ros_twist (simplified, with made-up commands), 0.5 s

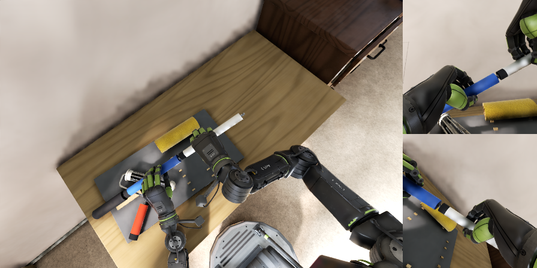R 571 -93 1002, 43 -31 -85, 90 7 43, 20, tips 16 30 124, 21 65 125, 5 64 125, -12 63 122, -28 61 109. L 602 63 938, 78 -54 -31, -48 -19 -86, 23, tips 16 -27 124, 21 -65 126, 4 -65 125, -12 -64 121, -28 -63 109. Base. Camera 387 64 1668, 29 -25 -92, -66 -76 0

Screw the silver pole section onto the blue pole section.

right_twist: {linear: {x: 0.003, y: 0.006, z: -0.002}, angular: {x: 0.05, y: 0.29, z: -0.11}}
right_gripper: {position: 0.005}
right_thumb: {thumb_x: 0.000, thumb_y: 0.000, thumb_z: 0.000}
right_index: {index_x: 0.000, index_y: 0.000, index_z: 0.000}
right_middle: {middle_x: 0.000, middle_y: 0.000, middle_z: 0.000}
right_ring: {ring_x: 0.000, ring_y: 0.000, ring_z: 0.000}
right_little: {little_x: 0.000, little_y: 0.000, little_z: 0.000}
left_twist: {linear: {x: 0.000, y: 0.000, z: 0.000}, angular: {x: 0.00, y: 0.00, z: 0.00}}
left_gripper: {position: 0.008}
left_thumb: {thumb_x: 0.000, thumb_y: 0.000, thumb_z: 0.000}
left_index: {index_x: 0.000, index_y: 0.000, index_z: 0.000}
left_middle: {middle_x: 0.000, middle_y: 0.000, middle_z: 0.000}
left_ring: {ring_x: 0.002, ring_y: 0.000, ring_z: 0.000}
left_little: {little_x: 0.002, little_y: 0.002, little_z: -0.001}
cmd_vel: {linear: {x: 0.000, y: 0.000}, angular: {z: 0.000}}
